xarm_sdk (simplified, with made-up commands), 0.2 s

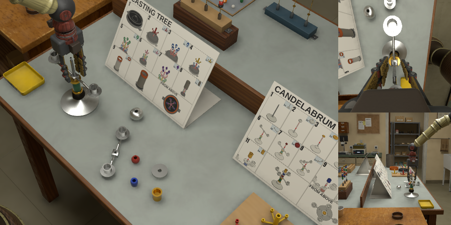R 615 -81 155, 0 0 -100, -99 -16 0, 41. Camera 201 -1184 1382, 37 50 -78, 81 -58 1
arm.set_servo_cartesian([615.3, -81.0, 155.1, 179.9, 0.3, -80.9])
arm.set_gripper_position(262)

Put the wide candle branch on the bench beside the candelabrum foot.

arm.set_servo_cartesian([615.1, -81.1, 149.7, 180.1, 0.3, -80.9])
arm.set_gripper_position(81)
